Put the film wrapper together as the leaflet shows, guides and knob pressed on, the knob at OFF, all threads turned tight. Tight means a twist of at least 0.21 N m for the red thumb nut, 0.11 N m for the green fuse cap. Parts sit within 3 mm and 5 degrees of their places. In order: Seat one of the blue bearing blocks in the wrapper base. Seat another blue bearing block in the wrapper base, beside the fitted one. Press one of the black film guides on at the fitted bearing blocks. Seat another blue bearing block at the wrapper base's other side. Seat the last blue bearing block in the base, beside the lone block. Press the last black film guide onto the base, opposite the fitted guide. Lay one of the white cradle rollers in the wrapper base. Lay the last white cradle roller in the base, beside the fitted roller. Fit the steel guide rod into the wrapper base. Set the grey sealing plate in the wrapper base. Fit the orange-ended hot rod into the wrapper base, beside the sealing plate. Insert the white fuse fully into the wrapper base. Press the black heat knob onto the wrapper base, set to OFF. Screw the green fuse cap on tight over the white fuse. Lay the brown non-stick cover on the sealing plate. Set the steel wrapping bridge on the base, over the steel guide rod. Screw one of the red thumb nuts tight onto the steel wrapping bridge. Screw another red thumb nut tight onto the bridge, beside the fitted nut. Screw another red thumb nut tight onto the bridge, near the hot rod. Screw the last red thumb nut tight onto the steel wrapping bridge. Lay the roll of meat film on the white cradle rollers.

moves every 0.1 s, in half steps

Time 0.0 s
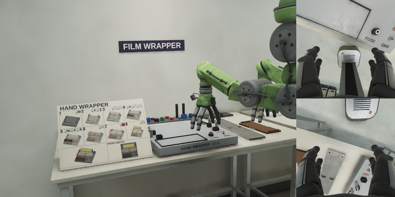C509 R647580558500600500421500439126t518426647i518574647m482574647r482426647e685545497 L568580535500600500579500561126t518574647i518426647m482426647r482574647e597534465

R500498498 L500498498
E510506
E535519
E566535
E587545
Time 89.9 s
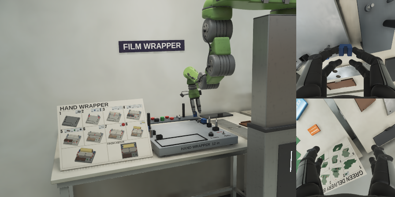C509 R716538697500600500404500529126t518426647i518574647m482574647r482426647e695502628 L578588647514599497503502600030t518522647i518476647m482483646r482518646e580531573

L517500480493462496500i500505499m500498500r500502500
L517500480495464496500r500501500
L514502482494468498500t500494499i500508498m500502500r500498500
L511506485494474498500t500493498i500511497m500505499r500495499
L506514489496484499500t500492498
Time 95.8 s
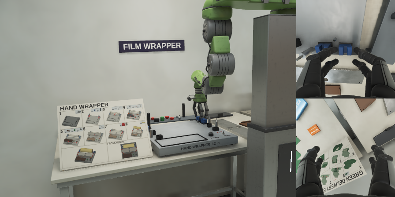C509 R716538697500600500404500529126t518426647i518574647m482574647r482426647e695502628 L584593643504600501469500595040t518528646i518472647m482473647r482527647e583536565

L499464497
L499466497
L498478499
hold
hold
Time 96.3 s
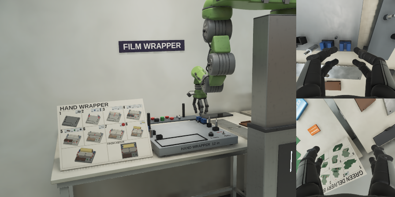C509 R716538697500600500404500529126t518426647i518574647m482574647r482426647e695502628 L584588643504600501469500595040t518528646i518472647m482473647r482527647e583534565

hold
L493488508t500498501i500504500m500503500r500496500
L486474525t500495501i500506500m500505500r500495500
L472460548499500502500t500495500
L461454567t500495498i500507498m500507498r500493498
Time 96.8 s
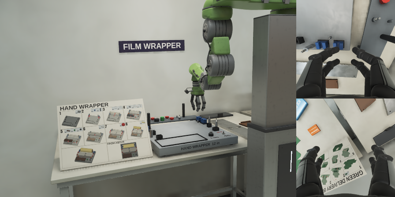C509 R716538697500600500404500529126t518426647i518574647m482574647r482426647e695502628 L580582650503600500469501595030t518523647i518477647m482477647r482523647e583531572

L458450579499500502500t500498500i500502500m500501500r500499500
L457448581501500503500
L455446580501500504500
L456450576i500499500r500501500
L461466569501500503500
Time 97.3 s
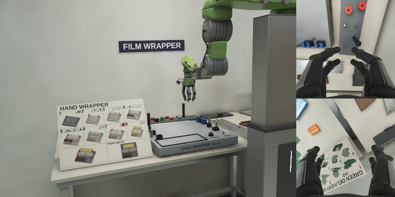C509 R716538698500600500404500529126t518426647i518574647m482574647r482426647e695502628 L568569672501600499469501595027t518522647i518478647m482478647r482522647e578519594

L466488559501500503500
L480512536
L490528511
L499522497
L500506494
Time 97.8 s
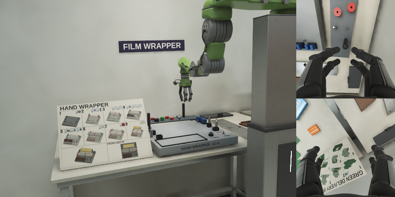C509 R716538698500600500404500529126t518426647i518574647m482574647r482426647e695502628 L565573679500600499469501595028t518522647i518478647m482478647r482522647e576516603

L500500494502500501500
hold
hold
hold
hold
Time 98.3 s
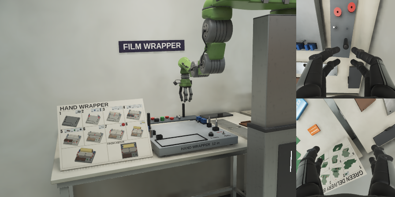C509 R716538698500600500404500529126t518426647i518574647m482574647r482426647e695502628 L565573679500600500469500595028t518522647i518478647m482478647r482522647e576516602

L499498497
hold
hold
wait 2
L499510497
L499522497
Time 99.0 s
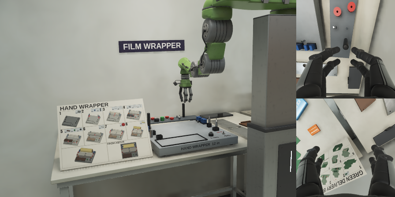C509 R716538697500600500404500529126t518426647i518574647m482574647r482426647e695502628 L565575679500600500469500595028t518522647i518478647m482478647r482522647e576517602

L499530496
L499532496
L499528496
L499520497
L499510497
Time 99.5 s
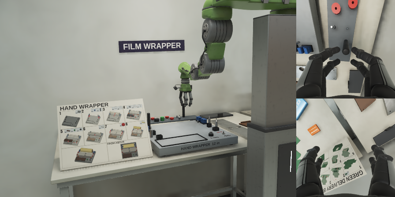C509 R716538697500600500404500529126t518426647i518574647m482574647r482426647e695502628 L565581679500600500469500595028t518522647i518478647m482478647r482522647e576520602

hold
hold
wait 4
L497496497
hold
L499498496
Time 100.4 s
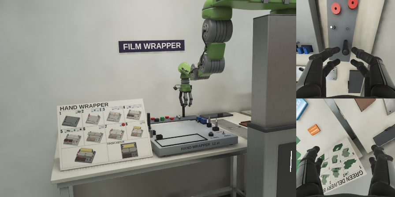C509 R716538697500600500404500529126t518426647i518574647m482574647r482426647e695502628 L565582679500600500469500595028t518522647i518478647m482478647r482522647e576520602

hold
Lt500496500i500503500m500503500r500497500
Lt500494500i500505500m500505500r500495500
Lt500494499i500505500m500506500
Lt500494500i500505500m500506500r500495500
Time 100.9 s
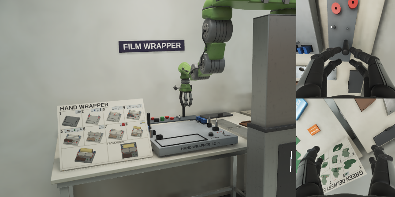C509 R716538697500600500404500529126t518426647i518574647m482574647r482426647e695502628 L565582679500600500469500595018t518516647i518482647m482483647r482518647e576520602

Lt500494500i500505500m500506500r500495500
Li500505500m500506500r500495500
Lt500500499i500500499m500506500r500495500
Lt500501499m500506500r500495500
Lm500506500r500495500
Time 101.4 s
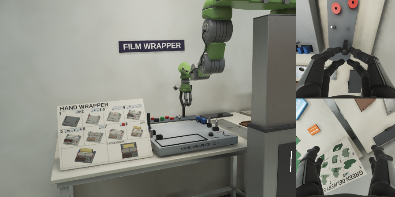C509 R716538697500600500404500529126t518426647i518574647m482574647r482426647e695502628 L565582679500600500469500595016t518515647i518482647m482491647r482511647e576520602

Li500501500m500506500r500495500
Li500500501r500495500
Lt500499500i500501500m500502499r500499500
Lt500485493i500521491m500521488r500480489
Lt500471484i500540476m500538471r500463473
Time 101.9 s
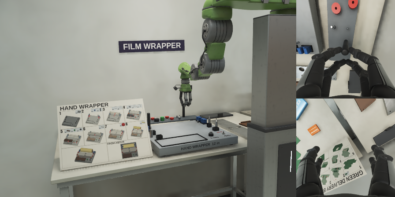C509 R716538697500600500404500529126t518426647i518574647m482574647r482426647e695502628 L565582679500600500469500595012t518513646i518484646m482496646r482507646e576520602

L499498497t500463475i500549463m500546457r500454458
L499490497t500465477m500545459r500455461
L499482497i500547464
L499474497
L497468495m500544460
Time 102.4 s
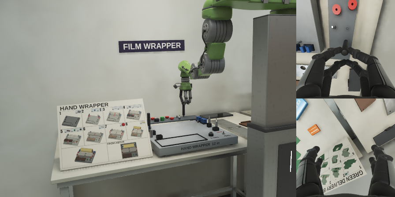C509 R716538697500600500404500529126t518426647i518574647m482574647r482426647e695502628 L565578679500600500469500595010t518511645i518485646m482497645r482506645e576519602

L497466497
L499470497
L499482497
hold
hold
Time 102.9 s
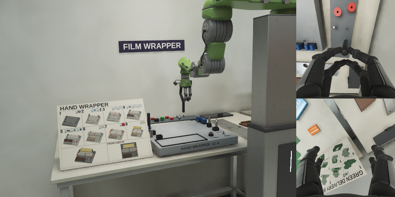C509 R716538697500600500404500529126t518426647i518574647m482574647r482426647e695502628 L565573679500600500469500595010t518511645i518485646m482497645r482506645e576517602

L500482494
L502466486
L512466462
L522478431498500499500
L529494411
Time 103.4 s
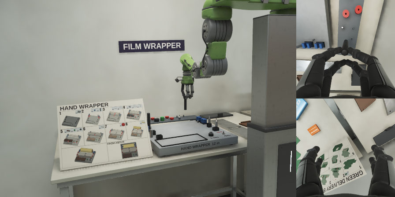C509 R716538698500600500404500529126t518426647i518574647m482574647r482426647e695502628 L567567672500600500469500595010t518511645i518485646m482497645r482506645e577518595

L533504404497500497500
L534512400
L534512402
L533514404496500499500
L533512405
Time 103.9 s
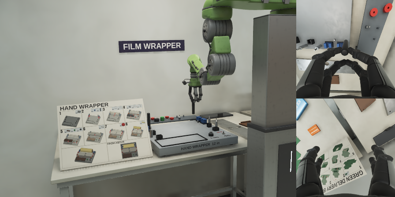C509 R716538697500600500404500529126t518426647i518574647m482574647r482426647e695502628 L577570644502600499469501595010t518511645i518485646m482497645r482506645e582525572

L526514420496500499500
L518514443496500499500
L510520470
L502522488
L499516497
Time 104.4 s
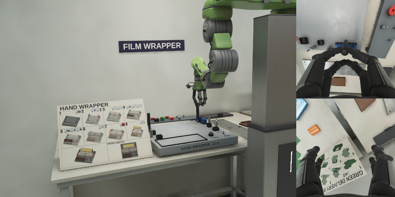C509 R716538697500600500404500529126t518426647i518574647m482574647r482426647e695502628 L581574634502600498469503595010t518511645i518485646m482497645r482506645e583528560

hold
L499500496
hold
hold
hold
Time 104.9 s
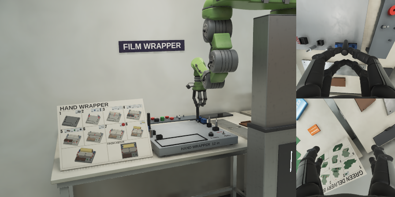C509 R716538697500600500404500529126t518426647i518574647m482574647r482426647e695502628 L581575634502600497469503595010t518511645i518485646m482497645r482506645e583529560

hold
hold
hold
L499502497
L499504497
L499504497
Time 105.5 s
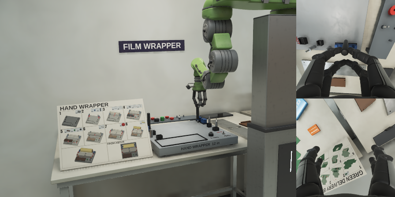C509 R716538697500600500404500529126t518426647i518574647m482574647r482426647e695502628 L581575634502600497469503595010t518511645i518485646m482497645r482506645e583529560

L499504497
L499504497
L499504497
L499506497
L499506497
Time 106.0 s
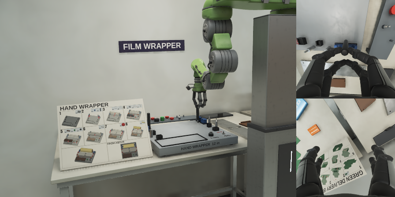C509 R716538697500600500404500529126t518426647i518574647m482574647r482426647e695502628 L581577634502600497469503595010t518511645i518485646m482497645r482506645e583530560

hold
hold
hold
L499510497
L499522497
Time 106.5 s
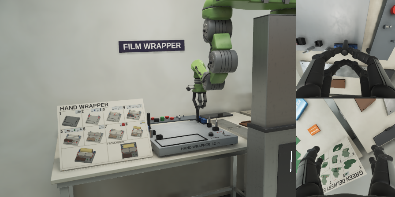C509 R716538697500600500404500529126t518426647i518574647m482574647r482426647e695502628 L581579634502600497469503595010t518511645i518485646m482497645r482506645e583530560

L499524497
L499520497
L497518497
L497520495
L498526493
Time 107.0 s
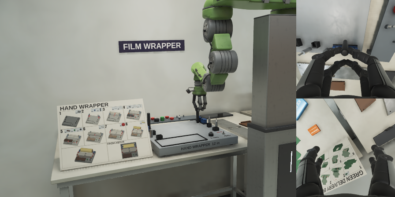C509 R716538697500600500404500529126t518426647i518574647m482574647r482426647e695502628 L581582635501600498469502595010t518511645i518485645m482497645r482506645e583532560

L498530493
L497530495
Li500548467
hold
hold
hold
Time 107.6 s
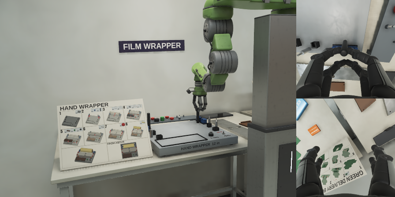C509 R716538697500600500404500529126t518426647i518574647m482574647r482426647e694502629 L581583635501600498469502595010t518509644i518483644m482497645r482506645e583533560

L496516492
L496506492
L497502495
L497498495
L498494493
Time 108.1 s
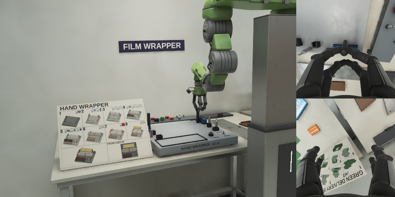C509 R716538698500600500404500529126t518426647i518574647m482574647r482426647e694502629 L581582635501600497469503595010t518510644i518483645m482497645r482506645e583532560

L497492495
hold
hold
hold
Lt500482491i500528487m500526484r500474485
Lt500499500i500501500m500501500r500499500
